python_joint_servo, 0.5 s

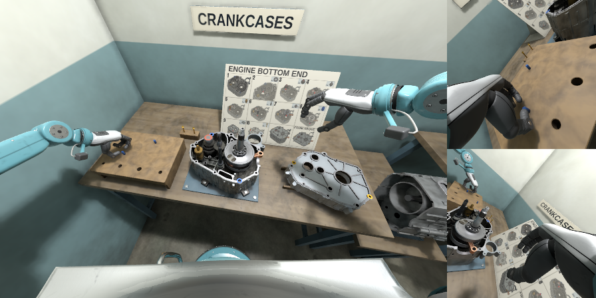R joints 37 75 -21 122 86 -50 -2, 473 -277 301, 22 19 -96, 74 60 29, 48, tips 15 15 125, 21 78 125, 4 78 126. L joints 60 67 -70 78 100 -40 -34, 530 418 91, 0 -1 -100, -84 54 0, 9, tips 18 -30 106, 18 -65 108, 6 -43 74. Torso joints 314. Base. Camera 141 -2 601, 61 -1 -79, -2 -100 0
right.servo_j([0.638, 1.317, -0.370, 2.127, 1.500, -0.880, -0.035])
right.gripper.move(0.048)
right.move_thumb(0.015, 0.015, 0.125)
right.move_index(0.021, 0.078, 0.125)
right.move_middle(0.004, 0.078, 0.126)
left.servo_j([1.040, 1.164, -1.219, 1.358, 1.749, -0.694, -0.602])
left.gripper.move(0.009)
left.move_thumb(0.018, -0.030, 0.106)
left.move_index(0.018, -0.065, 0.108)
left.move_middle(0.006, -0.043, 0.074)
torso.move(0.314)
base.move(0.000, 0.000, 0.000)

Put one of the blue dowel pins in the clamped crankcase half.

right.move_index(0.021, 0.078, 0.126)
left.servo_j([1.021, 1.150, -1.218, 1.339, 1.752, -0.675, -0.618])
left.gripper.move(0.008)
left.move_thumb(0.018, -0.032, 0.106)
left.move_index(0.018, -0.062, 0.108)
left.move_middle(0.006, -0.043, 0.075)
